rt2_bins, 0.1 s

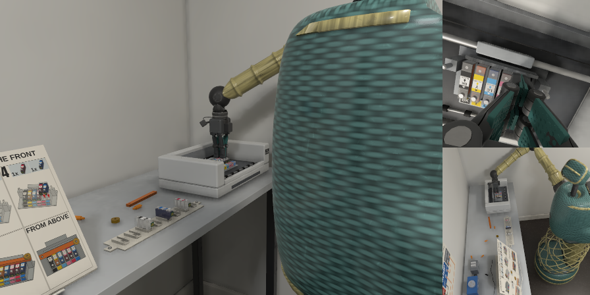R 704 -502 100, 1 0 -100, 6 -100 0, 0. Base. Camera -109 667 409, 56 -81 -20, -82 -57 -2

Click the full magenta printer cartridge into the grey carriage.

0 128 128 137 128 128 128 255 128 128 128
